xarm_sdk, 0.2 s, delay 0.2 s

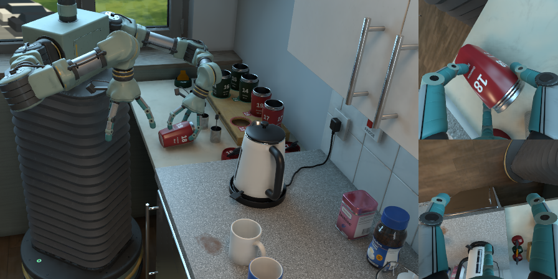R 438 -300 1124, 0 0 -100, 0 100 0, 142, tips 0 -82 147, 71 41 147, -71 41 147. L 434 97 909, -29 -34 -89, -38 90 -22, 86, tips 0 52 146, 41 -24 146, -44 -29 147. Base. Camera 1125 -1365 1827, -31 80 -51, 91 40 6
right.set_servo_cartesian([438.3, -300.2, 1123.6, 179.9, -0.1, 180.0])
right.set_gripper_position(850)
right.move_thumb(0.0, -81.8, 146.7)
right.move_index(70.7, 40.8, 146.7)
right.move_middle(-70.7, 40.8, 146.7)
left.set_servo_cartesian([434.2, 97.1, 908.9, -165.9, -22.9, -162.8])
left.set_gripper_position(512)
left.move_thumb(0.0, 52.3, 146.5)
left.move_index(41.1, -24.2, 145.7)
left.move_middle(-43.8, -28.9, 146.6)
base.move(0.0, 0.0, 0.0)

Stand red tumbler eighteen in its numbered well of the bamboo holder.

right.set_servo_cartesian([438.6, -299.7, 1123.6, 179.9, -0.1, 180.0])
left.set_servo_cartesian([435.0, 97.6, 912.0, -166.5, -22.1, -162.6])
left.set_gripper_position(410)
left.move_thumb(0.0, 28.2, 142.5)
left.move_index(13.4, -7.6, 138.8)
left.move_middle(-15.7, -4.8, 138.6)
base.move(0.0, -0.1, 0.0)
